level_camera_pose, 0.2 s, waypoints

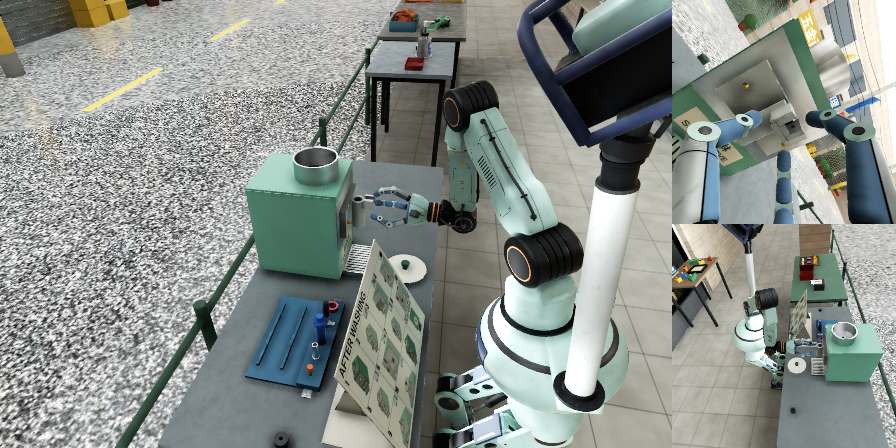R 96 732 1080, -97 -4 25, 23 -54 81, 58, tips 0 -37 147, 32 18 147, -32 19 147. Base. Camera 1714, -2 59 80, 100 4 0
R524683520403496525523446581058t500500500i500500500m500500500 B500500500

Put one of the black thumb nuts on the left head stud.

R527686513401495515515455588050t500505500i496498500m505497500 B500501500
